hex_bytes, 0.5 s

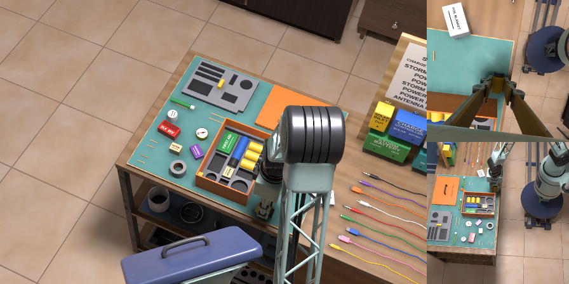R 239 1762 887, 0 100 0, -42 0 -91, 32. Base. Camera 2612, 3 84 54, 100 -4 0

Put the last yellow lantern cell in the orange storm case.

7E47EC6468427FB800DDB800800800
